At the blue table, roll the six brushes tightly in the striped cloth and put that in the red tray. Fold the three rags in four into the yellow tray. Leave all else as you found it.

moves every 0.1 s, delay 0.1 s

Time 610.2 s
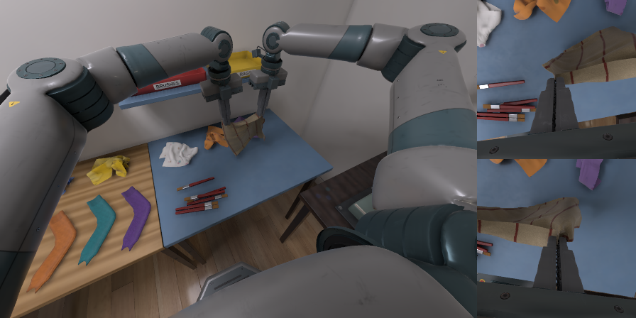C549 R520600395491600502590507542003e597531347 L485600379505600507591493541001e422536312 E477549

hold
hold
hold
hold
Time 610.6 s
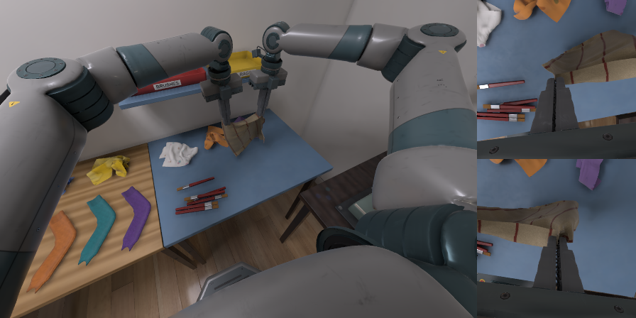C549 R520600395491600502590507542003e597531347 L485600379505600507591493541001e422536312 E477549

hold
hold
hold
hold
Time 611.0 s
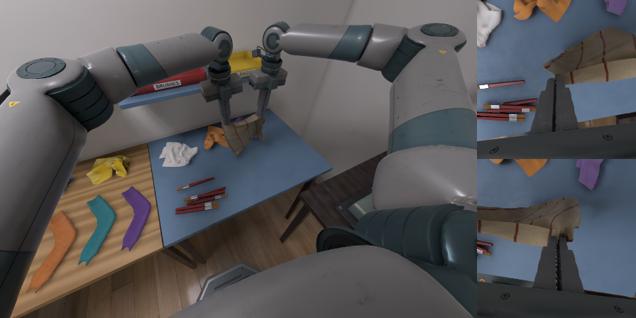C549 R520600395491600502590507542003e597531347 L485600379505600507591493541001e422536312 E477549

hold
hold
hold
hold
